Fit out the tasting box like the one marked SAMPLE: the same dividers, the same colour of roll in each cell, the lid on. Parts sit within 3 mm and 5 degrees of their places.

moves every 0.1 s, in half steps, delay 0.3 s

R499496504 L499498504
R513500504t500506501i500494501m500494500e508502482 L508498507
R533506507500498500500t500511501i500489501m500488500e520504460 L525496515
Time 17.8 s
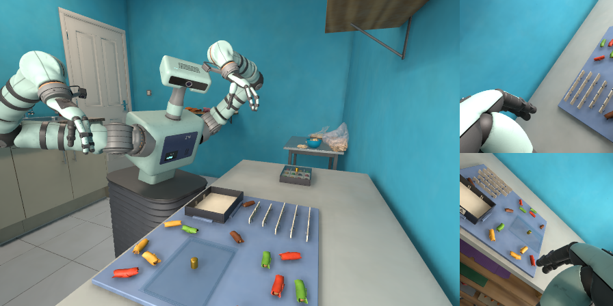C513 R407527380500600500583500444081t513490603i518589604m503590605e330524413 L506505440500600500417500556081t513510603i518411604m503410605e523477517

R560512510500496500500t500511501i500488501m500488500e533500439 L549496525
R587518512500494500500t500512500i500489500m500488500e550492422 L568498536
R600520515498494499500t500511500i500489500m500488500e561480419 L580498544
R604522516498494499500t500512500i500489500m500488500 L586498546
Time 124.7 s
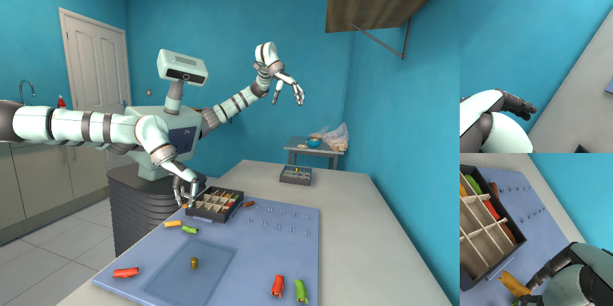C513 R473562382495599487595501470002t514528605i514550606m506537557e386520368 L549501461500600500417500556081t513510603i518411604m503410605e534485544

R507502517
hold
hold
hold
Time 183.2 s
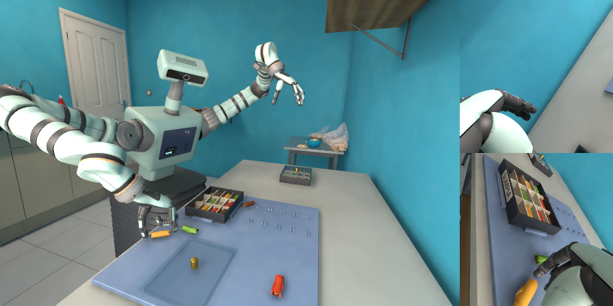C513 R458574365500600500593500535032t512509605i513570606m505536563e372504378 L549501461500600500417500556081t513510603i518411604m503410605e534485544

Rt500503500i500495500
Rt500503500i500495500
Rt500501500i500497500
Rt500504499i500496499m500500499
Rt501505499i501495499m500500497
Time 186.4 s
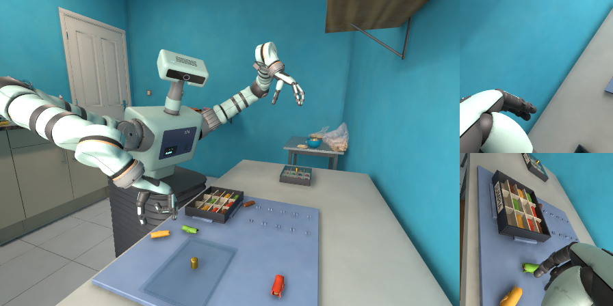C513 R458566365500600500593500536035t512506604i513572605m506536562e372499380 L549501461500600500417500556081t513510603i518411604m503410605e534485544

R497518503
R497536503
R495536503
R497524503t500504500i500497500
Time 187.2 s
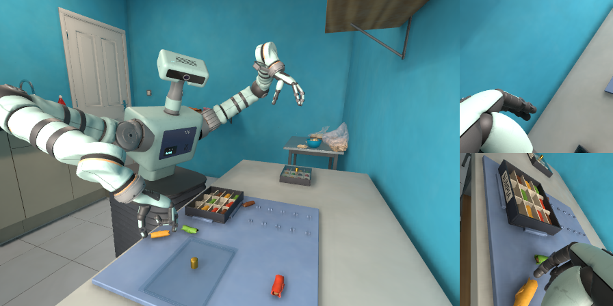C513 R457574365500600500593500535032t512509604i513570605m506536562e372504378 L549501461500600500417500556081t513510603i518411604m503410605e534485544

Rt500504500i500495500
Rt500504500i500495500
Rt500502500i500497500
Rt500504500i500496500m500500498
Rt500506499i500495499m500500497
hold
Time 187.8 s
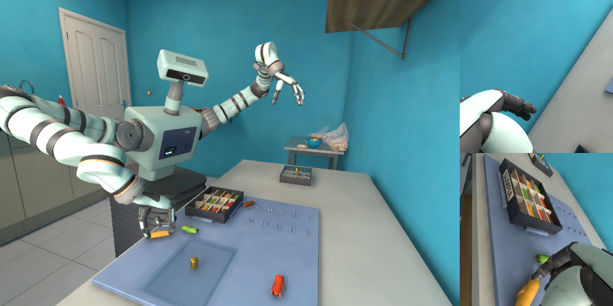C513 R457574365500600500593500536024t512513605i513563606m506536562e372504378 L549501461500600500417500556081t513510603i518411604m503410605e534485544

Ri501494499m500500497
R499494502
R499492502
R499492504
hold
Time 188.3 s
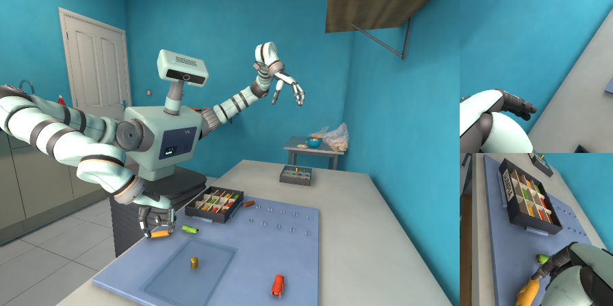C513 R457574365500600500593500536022t512515604i513562605m506536558e372504377 L549501461500600500417500556081t513510603i518411604m503410605e534485544

hold
hold
R497500501
Ri500497500m500500499
R497500503t500501500i500499500m500500499
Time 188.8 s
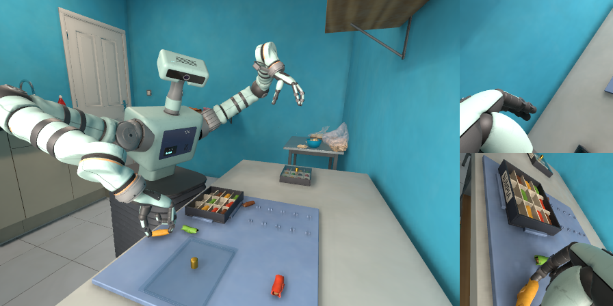C513 R458573366500600500593500536021t512515604i513562605m506536557e372504378 L549501461500600500417500556081t513510603i518411604m503410605e534485544

R499500504t500499500i500501500m500500501
Rt500498500i500501500m500500501
Rt500498500i500502500
Rt500497500i500503500
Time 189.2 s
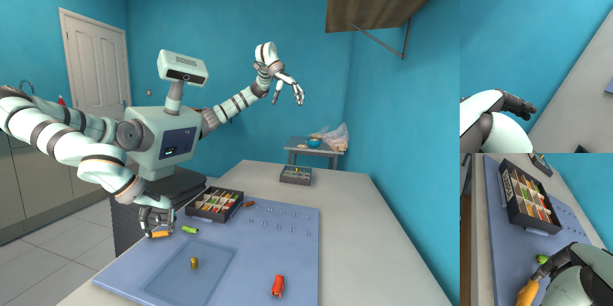C513 R458574366500600500593500536022t512515604i513562605m506536557e372504377 L549501461500600500417500556081t513510603i518411604m503410605e534485544

Rt500494500i500507500
Rt500494500i500507500m500500502
R497494501m500500504
R497484501
R497472503i500502500
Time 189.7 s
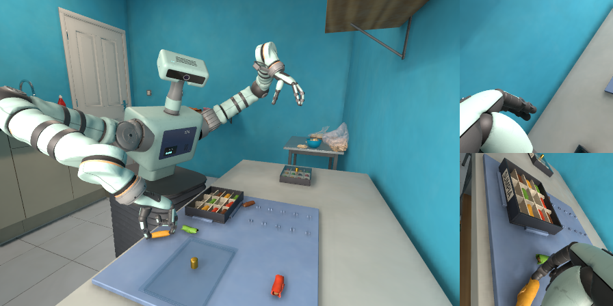C513 R458574366500600500593500536030t512510604i513568605m506536558e372504377 L549501461500600500417500556081t513510603i518411604m503410605e534485544

R497458503t501499500m500500501
R497452503
R497468503i500501500m500500501
R497488503499500502500
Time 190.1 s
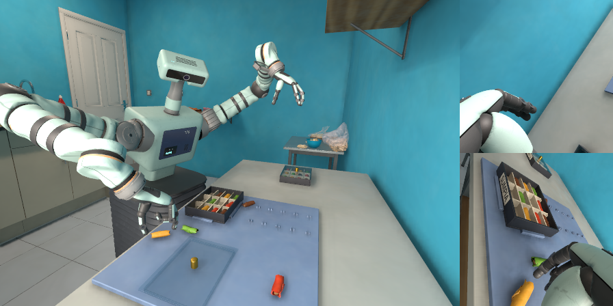C513 R458569365500600500593500536034t512507604i513571605m506536562e372501379 L549501461500600500417500556081t513510603i518411604m503410605e534485544

hold
hold
R497498501
hold
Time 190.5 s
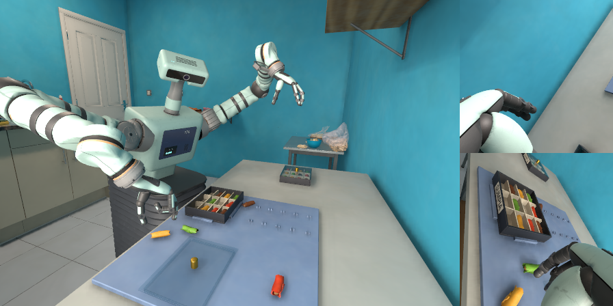C513 R458566366499600500593501535035t513507604i513572605m506536562e372500380 L549501461500600500417500556081t513510603i518411604m503410605e534485544

R497494503 L499494504
R497482503499500497500e495498496 L496482505e496486501
R496462505e488496492 L494462506499500497500e488464504
R494446504e483496488 L491446508e484450503
R492446506e486502487 L494446506e485450499
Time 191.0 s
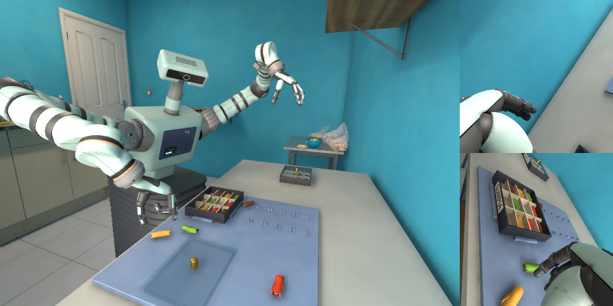C513 R458565365500600500594500535035t513507604i513572605m506536562e371499380 L549499461500600500417500556081t513510603i518411604m503410605e533484544

R495452503e488512485 L501452503e489456496
R500462500e493522483 L505464497e491462495
R503476499e497530484 L508478496499500502500e495468496
R502492501499500502500e500534487 L506496500501500503500e501484498
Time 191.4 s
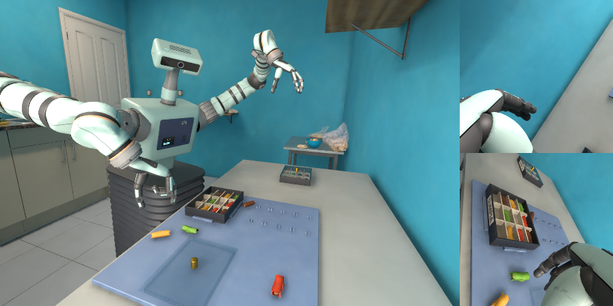C513 R457553366501600500593499535035t513507604i513572605m506536562e368497378 L548487462501600500417501556081t513510603i518411604m503410605e529472545

R499500504e503524492
R499500504
hold
hold
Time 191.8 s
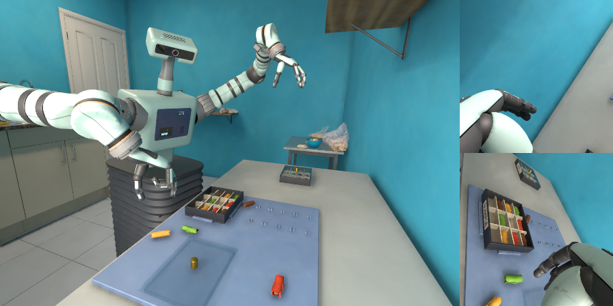C513 R457551365500600500594500535035t513507604i513572605m506536562e367501376 L549486461500600500417500556081t513510603i518411604m503410605e529467545

R509482499498506499500t500504500i500498500 L499494504
R526474492494512498500t500509500i500492500
R552482477491518497500t500513500i500488500
R577490465489524496500i500488500
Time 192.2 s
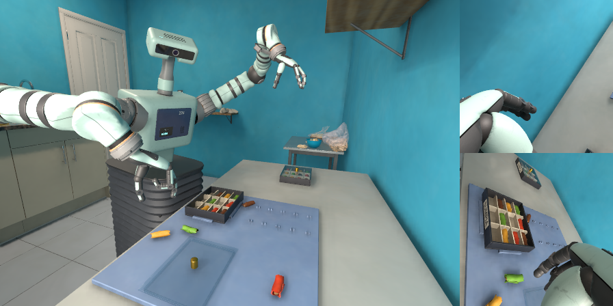C513 R459550365500600499594501534034t513507604i513572605m506536562e368502376 L549486461500600500417500556081t513510603i518411604m503410605e529468545

R593494462487528496500t500502500i500497500
R598494461484528497500t500504500i500496499m500500498
R598494461482528496500t500501500i500498500m499500500
R598496459482530498500t500499500i500498500
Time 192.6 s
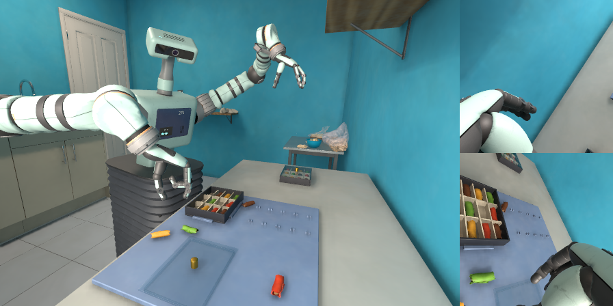C513 R474548358501600492598501518017t513519604i513560606m506536562e380511371 L549486461500600500417500556081t513510603i518411604m503410605e529468545

R596502459482530498500t500503499i500495499m500500499
R596510461484530499500t500501500i500499500m500500501
R593526462483530501500t500502500i500497500m500501500
R588538464483528501500t500503500i500497500m500500499
